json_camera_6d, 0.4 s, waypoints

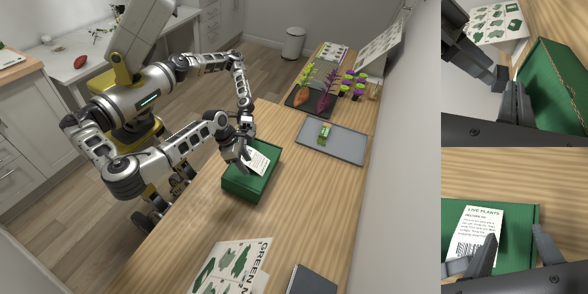R 90 60 772, 51 67 54, -21 71 -68, 50. L 86 12 854, -10 89 -44, -6 43 90, 0. Base. Camera 1552, 1 -66 -75
{"right": {"position": [0.090, 0.060, 0.772], "rotation": [0.837, -0.231, -0.497, -0.206, 0.708, -0.676], "gripper": 0.050}, "left": {"position": [0.086, 0.012, 0.854], "rotation": [-0.993, -0.114, -0.007, -0.056, 0.432, 0.900], "gripper": 0.000}, "base": [0.000, 0.000, 0.000]}

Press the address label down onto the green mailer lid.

{"right": {"position": [0.143, 0.042, 0.794], "rotation": [0.881, -0.429, -0.200, 0.207, 0.730, -0.652], "gripper": 0.050}, "left": {"position": [0.087, 0.011, 0.854], "rotation": [-0.994, -0.112, -0.006, -0.054, 0.431, 0.901], "gripper": 0.000}, "base": [0.000, 0.000, 0.000]}
